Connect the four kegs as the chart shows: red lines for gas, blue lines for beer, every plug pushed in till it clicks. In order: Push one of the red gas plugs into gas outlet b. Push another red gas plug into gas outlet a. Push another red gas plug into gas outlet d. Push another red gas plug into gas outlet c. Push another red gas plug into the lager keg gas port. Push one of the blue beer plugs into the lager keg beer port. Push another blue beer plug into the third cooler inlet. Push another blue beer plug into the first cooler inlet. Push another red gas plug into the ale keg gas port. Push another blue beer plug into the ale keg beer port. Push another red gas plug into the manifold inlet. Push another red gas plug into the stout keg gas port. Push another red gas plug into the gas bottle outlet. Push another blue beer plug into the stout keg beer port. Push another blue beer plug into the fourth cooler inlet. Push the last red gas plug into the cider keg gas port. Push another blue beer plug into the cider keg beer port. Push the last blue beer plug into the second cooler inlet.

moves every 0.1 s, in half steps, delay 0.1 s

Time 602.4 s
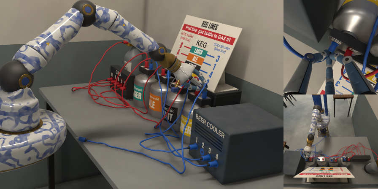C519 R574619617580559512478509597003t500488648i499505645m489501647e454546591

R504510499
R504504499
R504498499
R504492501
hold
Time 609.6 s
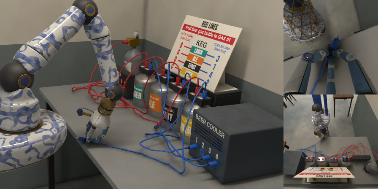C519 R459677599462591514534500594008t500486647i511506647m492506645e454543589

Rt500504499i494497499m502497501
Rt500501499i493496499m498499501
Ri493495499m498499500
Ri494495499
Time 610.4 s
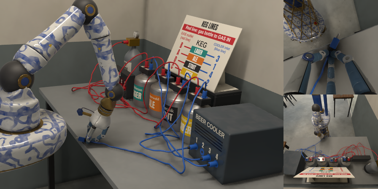C519 R459677599462591514534500594003t500486647i505505648m494505646e454543589

hold
R497498504
R498486502
R500464500t500510496i489492493m508494495
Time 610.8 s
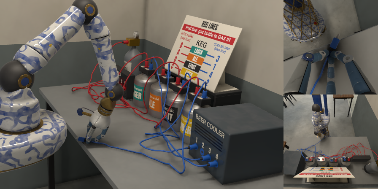C519 R459677599462591513534500594003t500486647i505505648m494505646e454543589

R505444497t500507497i493494495m505496497
R509432498t500506498i494495496m503496498
R511430496t500507497i493494495m505496497
R511444496i491493494m506495496
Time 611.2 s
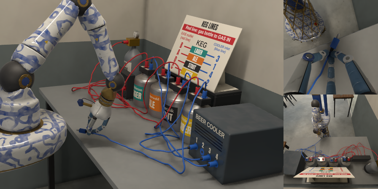C519 R460664599462592514534500594003t500486647i505505648m494505646e448535585

R509464498t500509496i490492493m507494495
R504482499t500510496i489492493m508493495e490494500
Rt500507497i492494495m505495497e495500503
Rt500506498i493494496m504496498
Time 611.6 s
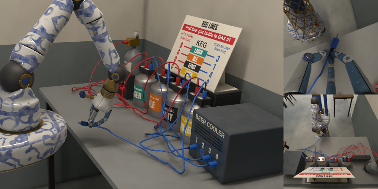C519 R462658598462591514534500594003t500487647i505505648m494505646e444530582

hold
Rt500506497
hold
R500496500t500507497
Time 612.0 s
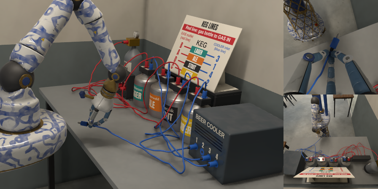C519 R462658598462591514534500594004t500486648i505505648m494505647e444530582

R498486508501500504500
R496468518503502507500
R496442530504506511500
R497420536505512515500
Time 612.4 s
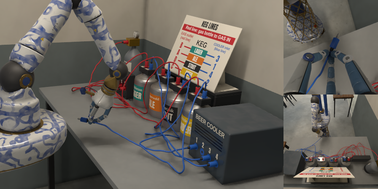C519 R461653601459590515535500594004t500486648i505505648m494505647e443529581

R499404536507516516500i492493495m506495497
R504392531507520514500t500508496i491493494m507494496
R510386520504526509500t500509496i489492493m508494495e456462454
R514386511501530504500t500510495i488492492m509493494e451462449
